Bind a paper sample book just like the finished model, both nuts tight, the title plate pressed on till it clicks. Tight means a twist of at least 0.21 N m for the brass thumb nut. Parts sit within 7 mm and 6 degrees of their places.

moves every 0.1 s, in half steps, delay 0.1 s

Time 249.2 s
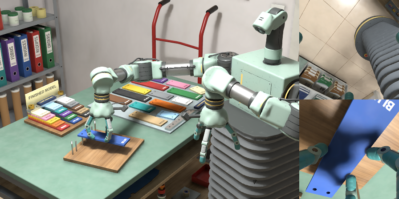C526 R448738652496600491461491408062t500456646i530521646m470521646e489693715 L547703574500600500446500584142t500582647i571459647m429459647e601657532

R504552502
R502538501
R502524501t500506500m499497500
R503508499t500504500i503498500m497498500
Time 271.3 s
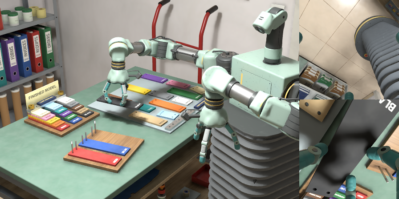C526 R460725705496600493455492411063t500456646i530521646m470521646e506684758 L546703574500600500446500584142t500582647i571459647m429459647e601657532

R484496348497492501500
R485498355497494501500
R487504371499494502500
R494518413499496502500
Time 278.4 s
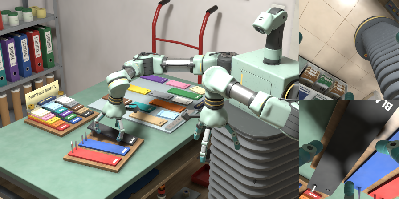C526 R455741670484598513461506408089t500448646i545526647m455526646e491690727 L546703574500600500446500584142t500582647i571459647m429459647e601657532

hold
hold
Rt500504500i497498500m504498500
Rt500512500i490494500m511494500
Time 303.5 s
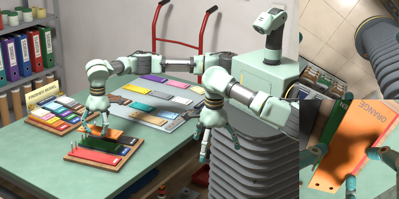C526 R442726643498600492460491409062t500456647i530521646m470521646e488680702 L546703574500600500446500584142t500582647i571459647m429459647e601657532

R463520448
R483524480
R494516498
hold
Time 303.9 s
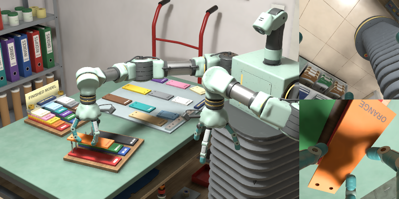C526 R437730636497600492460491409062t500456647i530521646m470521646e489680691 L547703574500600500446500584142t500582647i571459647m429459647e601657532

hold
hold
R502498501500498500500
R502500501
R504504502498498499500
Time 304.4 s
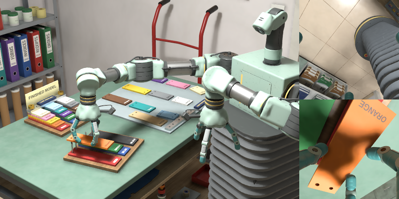C526 R437730636496600492461491408062t500456647i530521646m470521646e489681691 L547703574500600500446500584142t500582647i571459647m429459647e601657532

R504504502
R504504502
R504502502
hold
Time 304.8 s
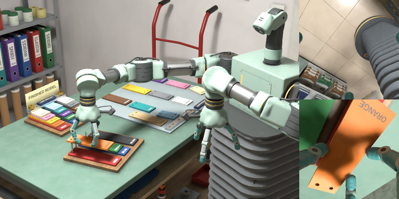C526 R437731636497600491462490408062t500456647i530521646m470521646e488682691 L547703574500600500446500584142t500582647i571459647m429459647e601657532

R504500502
hold
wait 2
R504500502
R504504500
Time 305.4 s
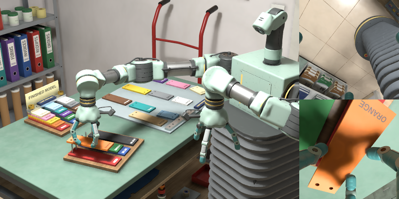C526 R437732636497600491462490408062t500456647i530521646m470521646e488682691 L546703574500600500446500584142t500582647i571459647m429459647e601657532

R504508502
R504510502
R504510502
R504508502
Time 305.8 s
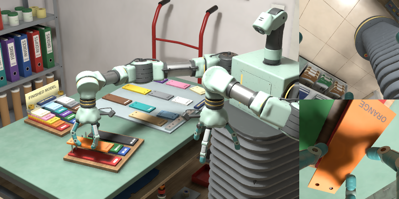C526 R437734636497600491462490408062t500456647i530521646m470521646e488683691 L547703574500600500446500584142t500582647i571459647m429459647e601657532

hold
hold
Rt500506499i500496499m501497499
hold
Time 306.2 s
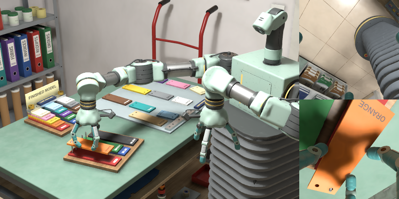C526 R437735636496600491462490408062t500456647i530521646m470521646e488684691 L547703574500600500446500584142t500582647i571459647m429459647e601657532

hold
Rm500496500
hold
R503492503497500497500
R502488505493498495500
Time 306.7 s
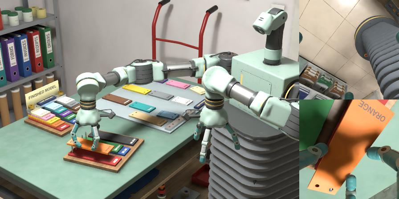C526 R437735636497600491462490408063t500456647i531521646m470521646e488684691 L547703574500600500446500584142t500582647i571459647m429459647e601657532

R502490505492498494500
R503496503
R504502502
R504502502
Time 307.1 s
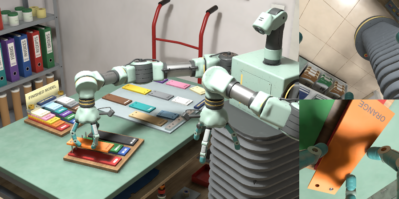C526 R437734636500599487462488408063t500456647i531521646m470521646e488684692 L546703574500600500446500584142t500582647i571459647m429459647e601657532

hold
hold
R504498502
hold
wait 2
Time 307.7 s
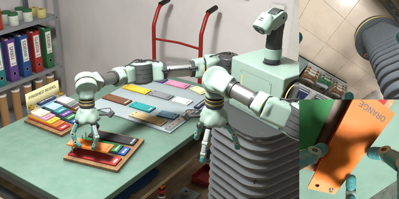C526 R437735636500599487462488408063t500456647i531521646m470521646e488684692 L547703574500600500446500584142t500582647i571459647m429459647e601657532

R504512502
R504526502
R504542502
R503542499
R504534502
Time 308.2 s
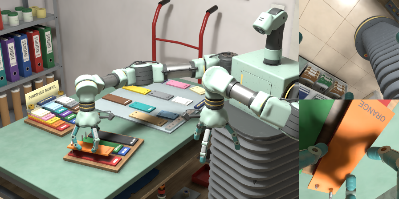C526 R437740636500599487462488408063t500456647i531521646m470521646e488688692 L547703574500600500446500584142t500582647i571459647m429459647e601657532

R504520502
R504508502t500504500i503498501m497498500
R504502502t500499500i507501501m492501500
Rt500497500i510503501m488503501
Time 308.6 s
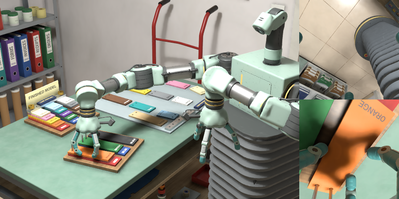C526 R437744636500599487462488408064t500456647i532521646m469521646e489690692 L546703574500600500446500584142t500582647i571459647m429459647e601657532

Rt500495500i508504500m490503500
Rt500497500
Rm498501500
hold
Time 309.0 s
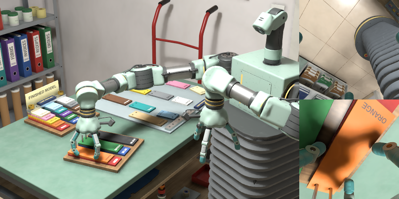C526 R437744636500599487462488408080t500452647i541524647m458524647e489690693 L546703574500600500446500584142t500582647i571459647m429459647e601657532

R504494502i501500500
R504472502
R504446502
R504422502
R509414508
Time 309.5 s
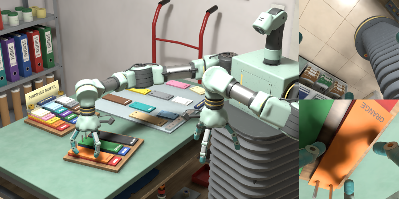C526 R437739636499599487462488408080t500452647i541524647m458524647e488686693 L546703574500600500446500584142t500582647i571459647m429459647e601657532

R528422536502504501500
R549440569502506501500t500499500i501500500
R569466603504508500500
R582484619503508499500t500499500m499501500
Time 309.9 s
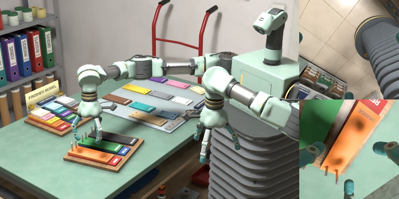C526 R441727643498599488460488409081t500452647i542524647m458524647e488681707 L547703574500600501446500584142t500582647i571459647m429459647e601657532

R587496628503510499500
R589498629503510499500t500499500i501501500
R590498627505510498500
R590498627505510498500t500499500i501501500m499501500
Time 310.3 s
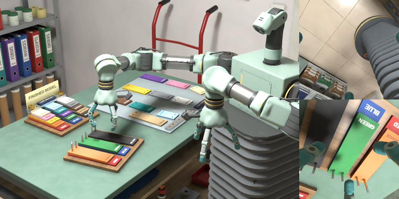C526 R456726665497599489455489411082t500451647i542524647m457525647e493683734 L546703575500600500446500584142t500582647i571459647m429459647e601657532

R590498627505510498500
R589498629503510497500t500499500i501501500
R590498627503510497500m499500500
R588498626504510500500t500499500i501501500
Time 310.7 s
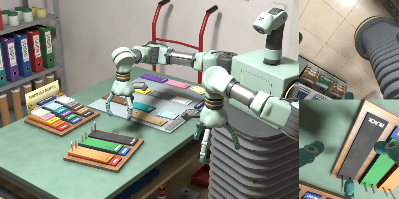C526 R471726687497600492450492414084t500450647i543525647m457525647e504684756 L546703574500600500446500584142t500582647i571459647m429459647e601657532

R588498626504510500500t500499500i501500500
R585502623504510500500
R572522602503508497500
R553546575503506497500
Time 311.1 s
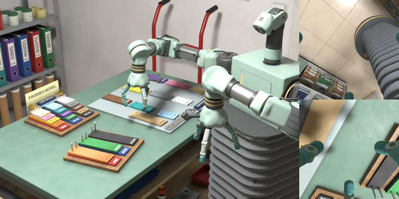C526 R486726709496600495445493417085t500449647i544525647m456525647e522681775 L546703575500600500446500584142t500582647i571459647m429459647e601657532

R531564539
R513566516
R504546502
hold
